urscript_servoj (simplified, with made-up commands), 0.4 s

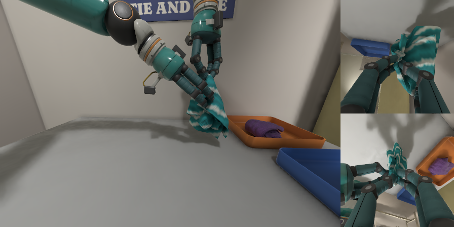R joints 118 38 -74 69 -77 104 -69, 541 -57 217, -11 -8 -99, 61 -79 0, 0, tips 0 -7 145, 12 6 146, -12 5 147. L joints 116 60 -97 110 -63 22 68, 486 -47 160, 12 -75 -65, 99 17 -2, 0, tips 0 10 147, 12 -5 148, -12 -5 148. Torso joints 427. Base. Head 6 17. Camera 195 9 207, 95 10 -29, 10 -99 0
right: servoj([2.0603, 0.6610, -1.2862, 1.2061, -1.3497, 1.8217, -1.2058])
right: rq_move(255)
right: set_thumb([0.000, -0.007, 0.145])
right: set_index([0.012, 0.006, 0.146])
right: set_middle([-0.012, 0.005, 0.147])
left: servoj([2.0243, 1.0405, -1.6997, 1.9255, -1.1005, 0.3792, 1.1947])
left: rq_move(255)
left: set_thumb([0.000, 0.010, 0.147])
left: set_index([0.012, -0.005, 0.148])
left: set_middle([-0.012, -0.005, 0.148])
set_torso([0.427])
set_base([0.000, 0.000, 0.0000])
set_head([0.1018, 0.2980])

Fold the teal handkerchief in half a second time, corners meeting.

right: servoj([2.0527, 0.6731, -1.2868, 1.2104, -1.3266, 1.8099, -1.0132])
right: set_thumb([0.000, 0.007, 0.137])
right: set_index([0.012, -0.005, 0.141])
right: set_middle([-0.012, -0.008, 0.141])
left: servoj([2.0608, 1.0458, -1.7126, 1.9203, -1.0966, 0.4330, 1.2113])
left: set_thumb([0.000, -0.010, 0.137])
left: set_index([0.012, 0.008, 0.141])
left: set_middle([-0.012, 0.011, 0.140])
set_base([0.000, 0.000, -0.0001])
